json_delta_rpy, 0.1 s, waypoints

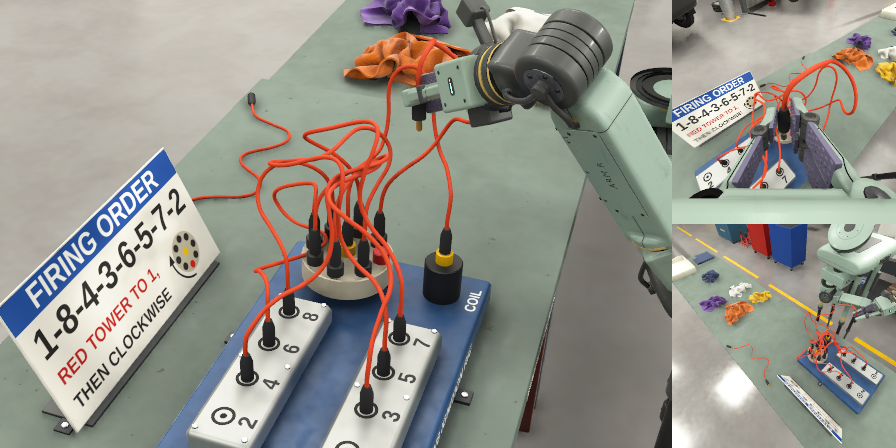R 473 376 425, 71 -48 -52, -58 -82 -4, 16. Base. Camera 144 1297 911, 36 -74 -57, -90 -43 0

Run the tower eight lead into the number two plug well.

{"arm": {"position": {"x": -7.3, "y": 107.5, "z": -60.0}, "rotation": {"roll": -1.5, "pitch": -1.7, "yaw": 5.5}, "grip": 0.00}, "base": {"forward": 0.1, "left": -0.1, "turn_left": 0.0}}
